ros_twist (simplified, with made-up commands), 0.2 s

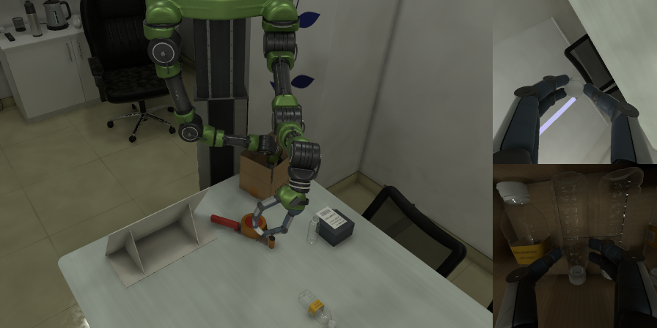R 62 250 796, -6 6 -100, 68 -72 -9, 36, tips 0 -27 145, 12 27 146, -12 26 146. L 851 37 1262, 30 -77 -57, 37 64 -67, 21, tips 0 21 145, 12 -17 147, -12 -19 147. Base. Camera 1646 -131 2131, -77 12 -62, 13 99 2

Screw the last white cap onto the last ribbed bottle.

right_twist: {linear: {x: -0.003, y: 0.000, z: 0.000}, angular: {x: 0.00, y: 0.00, z: 0.00}}
right_gripper: {position: 0.021}
right_thumb: {thumb_x: 0.000, thumb_y: 0.000, thumb_z: 0.000}
right_index: {index_x: 0.000, index_y: 0.000, index_z: 0.000}
right_middle: {middle_x: 0.000, middle_y: 0.000, middle_z: 0.000}
left_twist: {linear: {x: 0.000, y: 0.000, z: 0.000}, angular: {x: 0.00, y: 0.00, z: 0.00}}
left_gripper: {position: 0.007}
left_thumb: {thumb_x: 0.000, thumb_y: 0.000, thumb_z: 0.000}
left_index: {index_x: 0.000, index_y: 0.000, index_z: 0.000}
left_middle: {middle_x: 0.000, middle_y: 0.000, middle_z: 0.000}
cmd_vel: {linear: {x: 0.000, y: 0.000}, angular: {z: 0.00}}
